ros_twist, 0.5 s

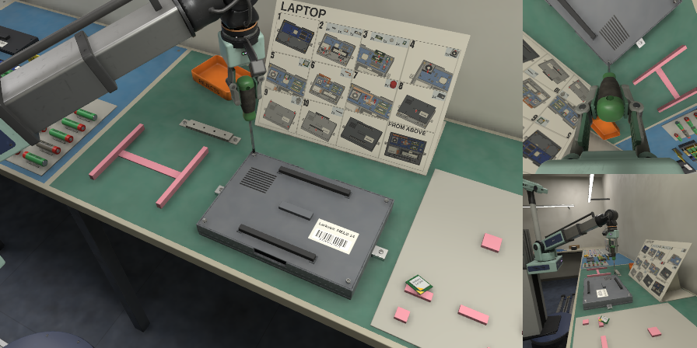R 597 -431 208, 0 0 -100, -76 66 0, 31. Base. Camera -59 -847 820, 58 35 -74, 46 -88 -6

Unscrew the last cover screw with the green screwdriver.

twist: {linear: {x: 0.008, y: -0.004, z: 0.000}, angular: {x: 0.00, y: 0.00, z: -2.24}}
gripper: {position: 0.022}
cmd_vel: {linear: {x: 0.000, y: 0.000}, angular: {z: 0.000}}
